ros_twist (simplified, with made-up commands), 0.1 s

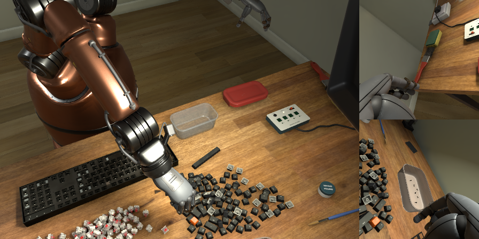R 500 -469 128, -1 0 -100, 89 -45 -1, 18, tips 13 18 104, 13 60 106, 5 36 63, -9 34 55. L 594 244 185, 0 0 -100, -100 0 0, 81, tips 13 10 103, 18 -89 104, 3 -89 105, -11 -90 102. Camera 580 -796 770, -16 66 -73, 97 24 0

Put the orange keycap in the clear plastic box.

right_twist: {linear: {x: 0.059, y: 0.040, z: -0.154}, angular: {x: -0.08, y: -0.01, z: -0.07}}
right_gripper: {position: 0.018}
right_thumb: {thumb_x: 0.000, thumb_y: 0.000, thumb_z: 0.000}
right_index: {index_x: 0.000, index_y: 0.000, index_z: 0.000}
right_middle: {middle_x: 0.000, middle_y: 0.000, middle_z: 0.000}
right_ring: {ring_x: 0.000, ring_y: 0.000, ring_z: 0.000}
left_twist: {linear: {x: 0.004, y: 0.146, z: 0.025}, angular: {x: 0.00, y: 0.00, z: 0.00}}
left_gripper: {position: 0.081}
left_thumb: {thumb_x: 0.000, thumb_y: 0.000, thumb_z: 0.000}
left_index: {index_x: 0.000, index_y: 0.000, index_z: 0.000}
left_middle: {middle_x: 0.000, middle_y: 0.000, middle_z: 0.000}
left_ring: {ring_x: 0.000, ring_y: 0.000, ring_z: 0.000}
